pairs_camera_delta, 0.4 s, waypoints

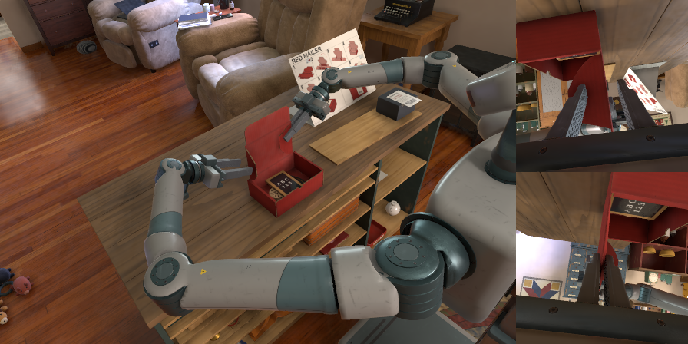R 94 -122 1171, -63 77 -8, 63 46 -62, 7. L -49 -16 1103, 73 -9 67, -63 -47 62, 50. Base. Camera 863, -10 -74 -66

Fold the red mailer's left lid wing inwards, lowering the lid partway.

R: position x=-1 y=+0 z=+0 rotation rx=+0.4 ry=+0.5 rz=+0.4 grip=-7 | L: position x=+40 y=-41 z=+14 rotation rx=+0.0 ry=+0.3 rz=-0.2 grip=+1
